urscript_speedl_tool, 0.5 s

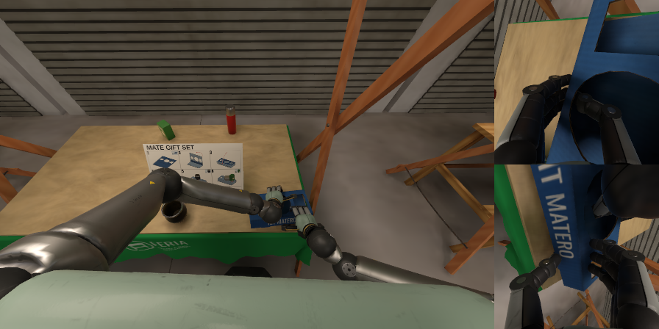R 218 713 263, -2 77 63, -6 -63 77, 45, tips 0 -34 145, 23 28 146, 0 29 146, -23 25 146. L 149 732 379, 28 70 66, 30 59 -75, 0, tips 0 -3 139, 23 -14 147, 0 -17 146, -23 -19 146. Base. Head 2 52. Camera 759, 0 79 61, 100 0 0

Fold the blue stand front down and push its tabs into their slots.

speedl(in_tool([-0.001, 0.017, 0.021, -0.21, 0.00, 0.01]), a=5) # right
rq_move(199) # right
set_thumb([0.000, 0.004, -0.002]) # right
set_index([0.000, -0.003, 0.000]) # right
set_middle([0.000, -0.003, -0.001]) # right
set_ring([0.000, -0.003, -0.001]) # right
speedl(in_tool([0.000, 0.004, -0.004, 0.00, 0.00, 0.00]), a=5) # left
rq_move(255) # left
set_thumb([0.000, 0.001, 0.002]) # left
set_index([0.000, 0.003, 0.000]) # left
set_middle([0.000, 0.000, 0.000]) # left
set_ring([0.000, 0.000, 0.000]) # left
set_base([0.000, 0.000, 0.000])
set_head([0.00, 0.00])
